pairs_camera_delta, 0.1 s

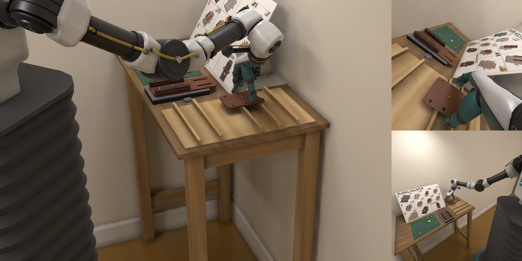R 142 -116 1810, 4 87 50, -32 -46 83, 88, tips 15 -5 124, 23 98 126, 7 99 125, -10 41 66, -21 39 60. Base. Camera 851, -4 -87 -50

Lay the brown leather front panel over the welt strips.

position x=+1 y=+0 z=+0 rotation rx=+0.0 ry=+0.1 rz=+0.0 thumb thumb_x=+0 thumb_y=+0 thumb_z=+0 index index_x=+0 index_y=+0 index_z=+0 middle middle_x=+0 middle_y=-1 middle_z=+0 little little_x=+0 little_y=+0 little_z=+0 | base forward=+0 left=+0 turn_left=+0.0
